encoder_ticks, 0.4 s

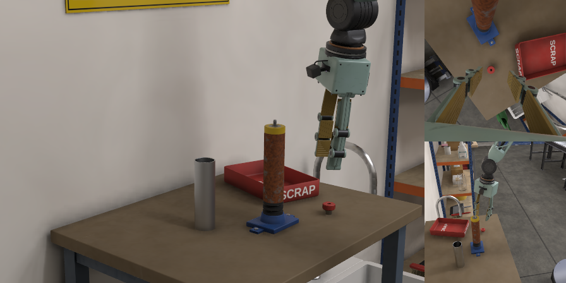R joints 10 43 105 0 24 -64, 833 -143 153, 15 -3 -99, 80 -59 14, 68. Torso joints 163. Camera -50 1234 577, 65 -72 -24, -74 -67 0
2163,2532,3243,2046,2316,1322,68,163

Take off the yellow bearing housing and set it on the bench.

2148,2461,3294,2043,2257,1522,68,163
